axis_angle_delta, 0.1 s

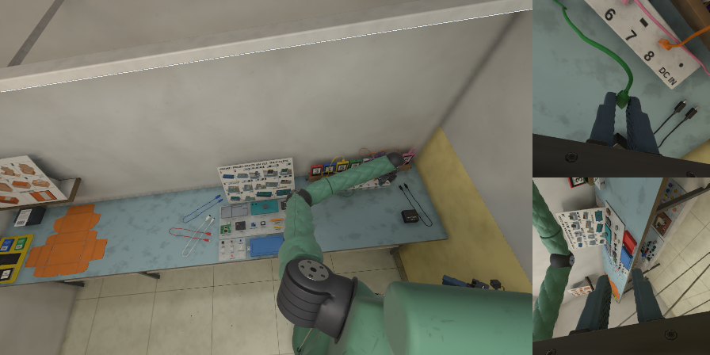R 381 -234 293, 19 88 -43, -21 -39 -90, 24. L 821 66 157, 0 -1 -100, 86 -51 1, 13. Base. Camera -2 228 1422, 42 30 -85, 42 -90 -11

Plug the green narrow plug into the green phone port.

right position: 0.0 0.0 0.0; rotation: -0.83 -0.56 0.01 0.1
left position: 2.9 3.5 2.4; rotation: 0.90 -0.36 0.25 20.0; gripper: 0.0
base: 0.0 0.0 0.0
